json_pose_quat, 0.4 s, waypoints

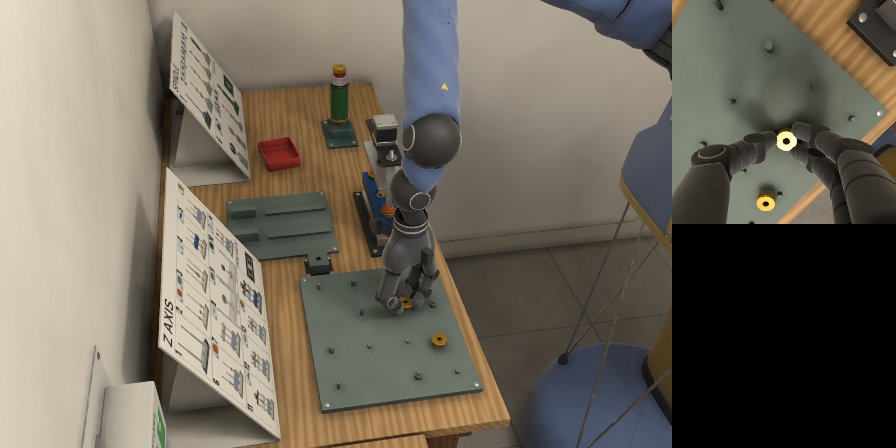R 686 53 23, -1 1 -100, -82 -57 0, 16, tips 0 -20 176, 15 19 177, -15 19 177. Base. Camera 961 933 976, -12 -76 -64, -99 16 0
{"arm": {"position": [0.686, 0.053, 0.023], "rotation": [0.002, -0.886, 0.463, 0.005], "gripper": 0.016, "thumb": [0.000, -0.020, 0.176], "index": [0.015, 0.019, 0.177], "middle": [-0.015, 0.019, 0.177]}, "base": [0.000, 0.000, 0.000]}

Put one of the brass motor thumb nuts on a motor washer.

{"arm": {"position": [0.687, 0.053, 0.025], "gripper": 0.002, "thumb": [0.000, -0.015, 0.174], "index": [0.015, 0.014, 0.176], "middle": [-0.015, 0.014, 0.177]}}
